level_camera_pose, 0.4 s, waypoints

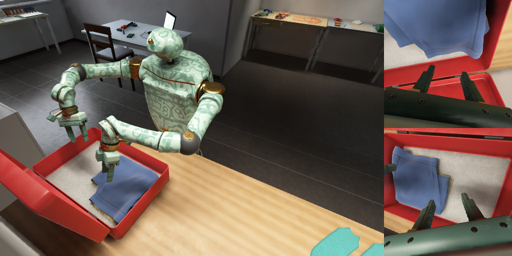R -496 662 682, 16 93 -34, -97 20 10, 56. L -327 696 516, -20 93 -32, 59 -15 -80, 56. Base. Camera 895, 2 65 76, 100 -3 0
R376665421516593466403520510056 L418674379480593468559485420056 B500500500

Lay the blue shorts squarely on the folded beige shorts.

R370669427513590459410528532047 L411679381481590461574487433047
